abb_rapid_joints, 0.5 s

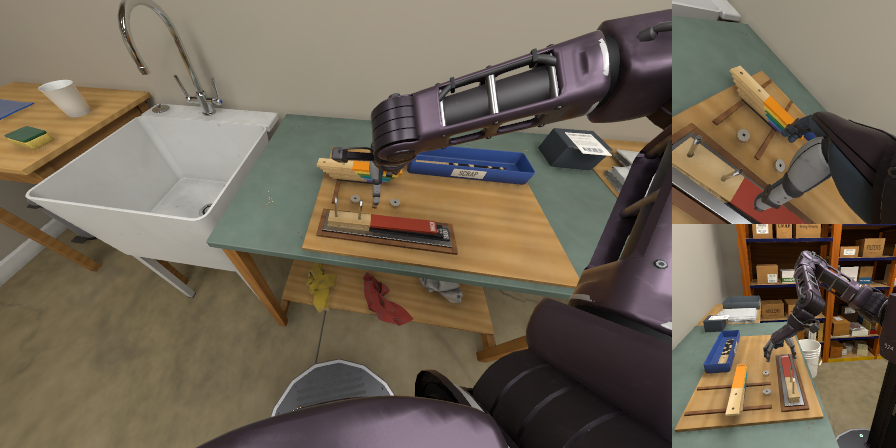R joints 133 42 -131 126 72 -71 101, 466 -166 979, -2 -4 -100, 95 -32 -1, 77, tips 12 -5 105, 21 84 105, 6 85 106, -8 34 51, -18 33 46. Torso joints 590. Base. Camera 123 -16 1305, 61 -11 -78, -18 -98 0
MoveAbsJ [133.1,42.3,-130.7,126.3,72.2,-71.5,100.9], vmax, fine, tool0;
g_MoveTo 76.9;
Set_thumb [12.4,-5.0,104.6];
Set_index [20.5,84.3,105.2];
Set_middle [5.5,84.6,105.6];
Set_ring [-8.5,33.6,50.6];
Set_little [-18.4,33.5,45.8];
Set_torso [590.3];
Set_base [0.0,0.0,0.0];

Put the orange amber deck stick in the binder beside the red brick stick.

MoveAbsJ [118.7,33.9,-125.6,95.8,73.2,-62.7,85.6], vmax, fine, tool0;
g_MoveTo 80.6;
Set_thumb [12.5,-8.9,103.7];
Set_index [20.4,87.2,104.4];
Set_middle [5.5,87.4,105.4];
Set_ring [-8.4,33.8,55.2];
Set_little [-17.6,32.7,49.9];
Set_torso [589.1];
Set_base [0.0,0.1,0.0];
